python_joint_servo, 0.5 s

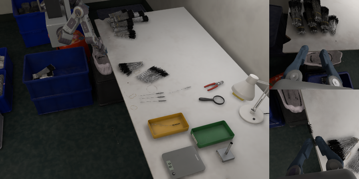R joints 150 3 -39 138 -48 -4 59, 328 -258 819, 41 36 -84, 90 0 44, 7. L joints 113 125 100 144 63 -10 102, 294 369 909, 79 -22 -58, -26 -97 1, 28. Torso joints 321. Base. Camera 81 -1895 2058, 21 67 -72, 96 -29 1
right.servo_j([2.618, 0.052, -0.684, 2.417, -0.844, -0.068, 1.028])
right.gripper.move(0.007)
left.servo_j([1.980, 2.181, 1.744, 2.507, 1.100, -0.167, 1.772])
left.gripper.move(0.028)
torso.move(0.321)
base.move(0.000, 0.000, 0.000)

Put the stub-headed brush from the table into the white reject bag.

right.servo_j([2.619, 0.053, -0.686, 2.418, -0.844, -0.069, 1.025])
right.gripper.move(0.008)
left.servo_j([1.981, 2.184, 1.744, 2.511, 1.099, -0.167, 1.772])
base.move(-0.003, 0.017, 0.000)
